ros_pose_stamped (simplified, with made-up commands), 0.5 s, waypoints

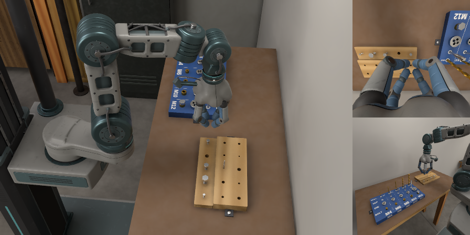R 498 52 124, 0 1 -100, 70 71 0, 16, tips 0 -18 157, 18 0 158, 0 18 157, -18 0 158. Base. Camera 510 -789 980, -9 70 -71, 99 12 -2
pose: {position: {x: 0.4984, y: 0.0524, z: 0.1244}, orientation: {x: -0.379, y: -0.925, z: -0.003, w: 0.002}}
gripper: {position: 0.0164}
thumb: {thumb_x: 0.0000, thumb_y: -0.0175, thumb_z: 0.1573}
index: {index_x: 0.0176, index_y: 0.0000, index_z: 0.1579}
middle: {middle_x: 0.0000, middle_y: 0.0178, middle_z: 0.1573}
ring: {ring_x: -0.0176, ring_y: 0.0000, ring_z: 0.1579}
base: {forward: 0.0000, left: 0.0000, turn_left: 0.000}

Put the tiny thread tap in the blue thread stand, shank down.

pose: {position: {x: 0.5455, y: -0.0448, z: 0.0861}, orientation: {x: -0.380, y: -0.925, z: -0.001, w: 0.000}}
gripper: {position: 0.0167}
thumb: {thumb_x: 0.0000, thumb_y: -0.0182, thumb_z: 0.1575}
index: {index_x: 0.0174, index_y: 0.0000, index_z: 0.1579}
ring: {ring_x: -0.0186, ring_y: 0.0000, ring_z: 0.1580}
